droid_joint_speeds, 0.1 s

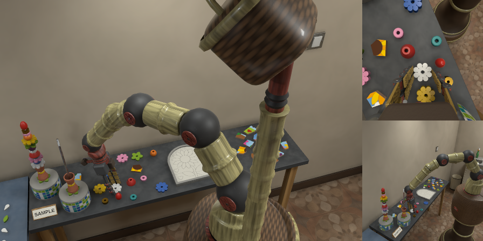R joints 18 38 50 52 -8 48 154, 606 -221 764, -18 -5 -98, -23 97 -1, 54. Torso joints 266. Base. Camera -21 705 2047, 24 -73 -64, -95 -30 -1

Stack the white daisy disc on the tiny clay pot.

[-0.02, -0.23, -0.01, 0.14, -0.07, 0.06, -0.19, 0.67, 0.000, 0.000, 0.000, 0.00]
